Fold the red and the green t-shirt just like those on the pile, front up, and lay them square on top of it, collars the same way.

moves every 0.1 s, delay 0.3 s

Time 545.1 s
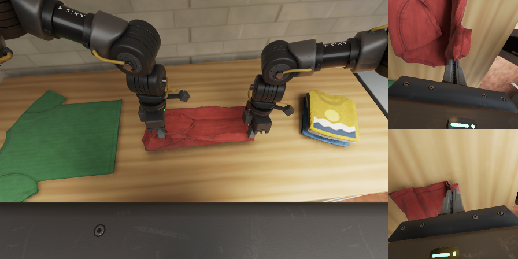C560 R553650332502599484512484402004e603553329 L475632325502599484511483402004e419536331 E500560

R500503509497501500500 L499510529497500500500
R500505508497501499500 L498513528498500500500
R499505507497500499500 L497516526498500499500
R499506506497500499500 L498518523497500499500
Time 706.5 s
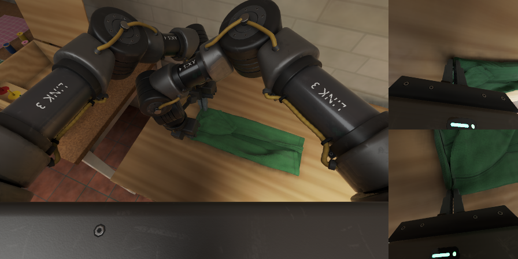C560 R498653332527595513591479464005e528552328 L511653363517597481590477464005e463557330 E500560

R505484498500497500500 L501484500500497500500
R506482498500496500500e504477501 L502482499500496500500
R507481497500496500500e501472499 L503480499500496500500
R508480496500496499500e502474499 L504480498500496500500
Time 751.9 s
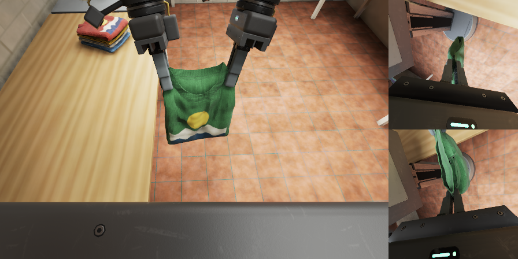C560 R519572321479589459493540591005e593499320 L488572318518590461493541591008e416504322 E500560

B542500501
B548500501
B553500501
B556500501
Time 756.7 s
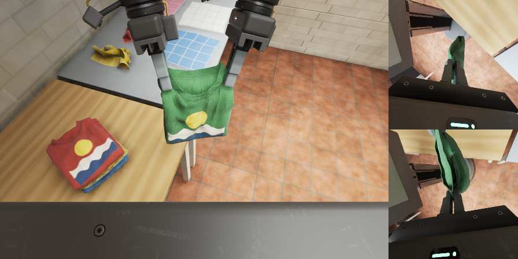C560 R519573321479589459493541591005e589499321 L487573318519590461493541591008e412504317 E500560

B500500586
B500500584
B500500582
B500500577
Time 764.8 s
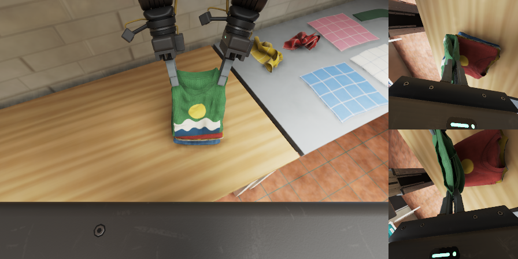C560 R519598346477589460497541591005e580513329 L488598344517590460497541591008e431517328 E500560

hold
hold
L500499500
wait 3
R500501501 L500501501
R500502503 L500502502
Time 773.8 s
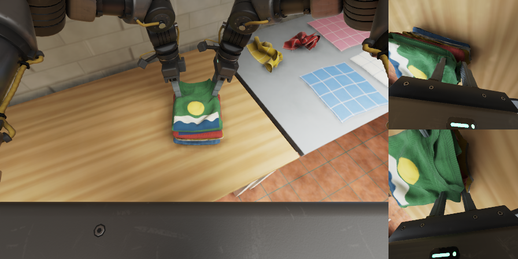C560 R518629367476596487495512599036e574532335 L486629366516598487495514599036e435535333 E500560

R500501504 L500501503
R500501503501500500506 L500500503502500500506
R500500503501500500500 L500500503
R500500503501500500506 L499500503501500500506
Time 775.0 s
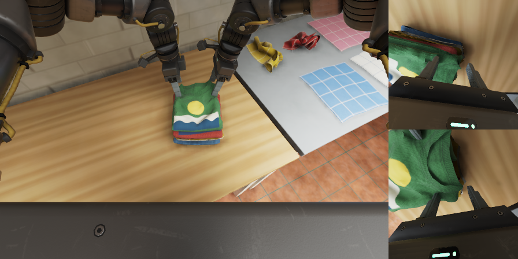C560 R518630371476597492495507600066e573532335 L486630370516598493495508600066e435535333 E500560

hold
L500500500
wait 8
R500499500 L500498500
R500496500 L500496500
R500492501 L500492501
R500488501500500500503 L499489501500500500503
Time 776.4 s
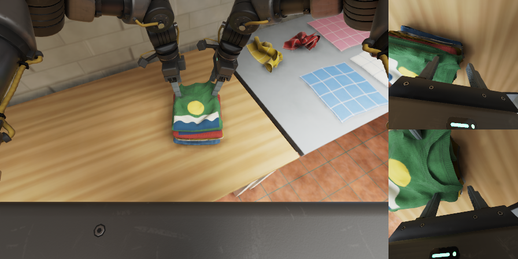C560 R518630371476597492495507600066e573532335 L486630370516598493495508600066e435535333 E500560

R501484501 L499484501
R502480501500500500506 L498480500500500500506
R504477500 L497477500
R505477499500500500503 L495477499500500500509
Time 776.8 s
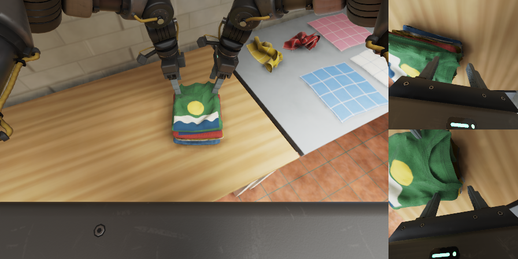C560 R518625372476597492495507600069e573529334 L486626370516598492495508600066e435532332 E500560

R506477499 L494477498
R507478498500500500504 L493478497500500500504
R508479497 L492479496
R509480496500500500503 L492480495500500500503
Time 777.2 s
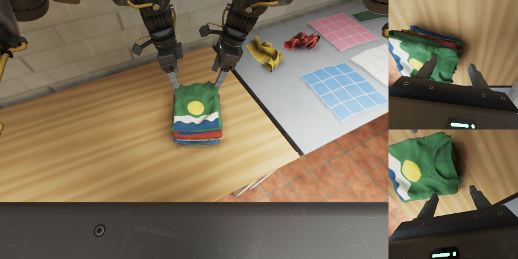C560 R520616372476597492495507600075e576523332 L484617370516598493495508600075e432526331 E500560

R510482493 L491481493
R511482492500500500503 L489482492500500500503
R512482490 L488482490
R512482489500500500503 L488483488500500500503e485483492
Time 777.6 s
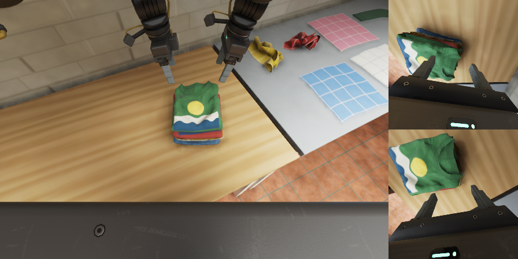C560 R523608370476597492495507600082e580517330 L481608368516598493495508600082e428521329 E500560

R514484488 L487484487e485485492
R514486488 L487486487
R513489489 L489488488
R510491491 L491492490
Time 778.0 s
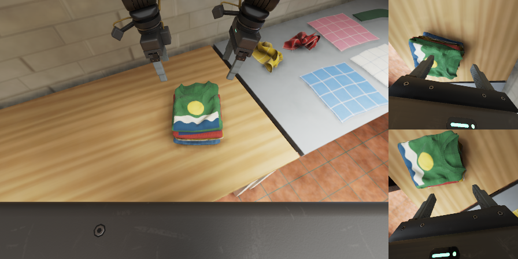C560 R528601366476597493495506600088e587512327 L476602364516598493495508600088e421514326 E500560

R507494494 L493494493
R504496497500500500503 L496496496499500500503
R502499498
hold
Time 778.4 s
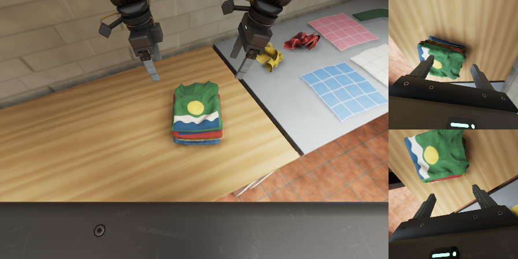C560 R533597363476597493495506600088e592509324 L472598359516598493495508600088e416512324 E500560

hold
hold
hold
hold
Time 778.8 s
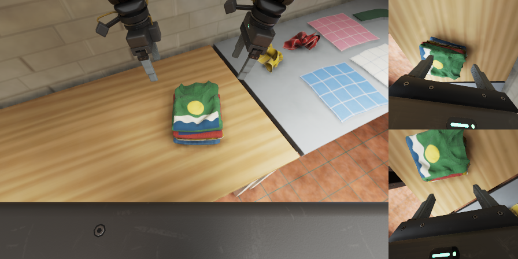C560 R533597362476597493495506600091e593508324 L472597359516598493495508600091e415511323 E500560

hold
hold
hold
hold
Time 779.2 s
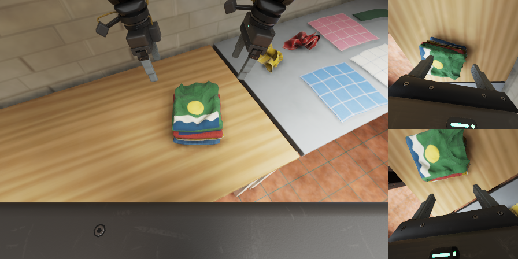C560 R533597362476597493495506600091e593508324 L472597359516598493495508600091e415511324 E500560

hold
hold
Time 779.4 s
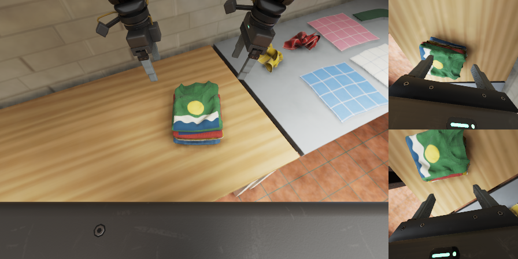C560 R533597362476597493495506600091e593508324 L472597359516598493495508600091e415511324 E500560

hold
hold
hold
hold
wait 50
done
